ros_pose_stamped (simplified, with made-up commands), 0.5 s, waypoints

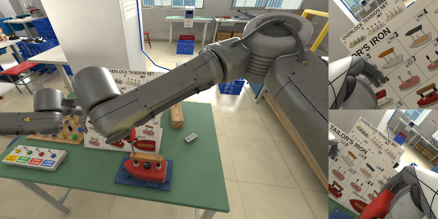R 468 196 333, 0 0 -100, 100 1 0, 35, tips 14 24 134, 26 75 135, 7 75 135, -11 46 60. L 568 420 203, 0 0 -100, -100 0 0, 75, tips 11 -6 134, 26 -96 135, 7 -97 135, -11 -44 71. Base. Head 8 40. Camera 138 15 693, 76 10 -65, 14 -99 0
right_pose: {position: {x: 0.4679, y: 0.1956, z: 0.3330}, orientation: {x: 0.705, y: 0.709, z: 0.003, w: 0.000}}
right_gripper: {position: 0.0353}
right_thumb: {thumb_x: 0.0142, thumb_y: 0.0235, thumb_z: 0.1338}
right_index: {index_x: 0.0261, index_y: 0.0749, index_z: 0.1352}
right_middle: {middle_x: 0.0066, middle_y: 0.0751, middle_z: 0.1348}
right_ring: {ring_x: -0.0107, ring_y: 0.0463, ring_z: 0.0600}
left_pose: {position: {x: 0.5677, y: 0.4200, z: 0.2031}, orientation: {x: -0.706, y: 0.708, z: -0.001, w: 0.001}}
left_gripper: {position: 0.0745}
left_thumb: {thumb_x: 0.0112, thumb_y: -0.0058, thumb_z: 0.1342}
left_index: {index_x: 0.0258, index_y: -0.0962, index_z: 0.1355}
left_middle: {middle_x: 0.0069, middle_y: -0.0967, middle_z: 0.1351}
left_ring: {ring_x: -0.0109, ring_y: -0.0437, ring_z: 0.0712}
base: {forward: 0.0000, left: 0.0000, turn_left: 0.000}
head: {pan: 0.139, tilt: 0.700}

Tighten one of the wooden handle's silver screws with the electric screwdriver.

right_pose: {position: {x: 0.4692, y: 0.1957, z: 0.3279}, orientation: {x: 0.705, y: 0.709, z: 0.000, w: 0.000}}
right_gripper: {position: 0.0205}
right_thumb: {thumb_x: 0.0152, thumb_y: 0.0675, thumb_z: 0.1159}
right_index: {index_x: 0.0232, index_y: 0.0526, index_z: 0.1279}
right_middle: {middle_x: 0.0057, middle_y: 0.0535, middle_z: 0.1260}
right_ring: {ring_x: -0.0107, ring_y: 0.0456, ring_z: 0.0602}
left_pose: {position: {x: 0.5690, y: 0.4206, z: 0.2020}, orientation: {x: -0.706, y: 0.708, z: 0.000, w: 0.001}}
left_gripper: {position: 0.0746}
left_thumb: {thumb_x: 0.0112, thumb_y: -0.0057, thumb_z: 0.1342}
left_index: {index_x: 0.0257, index_y: -0.0961, index_z: 0.1354}
left_middle: {middle_x: 0.0069, middle_y: -0.0969, middle_z: 0.1352}
left_ring: {ring_x: -0.0108, ring_y: -0.0437, ring_z: 0.0713}
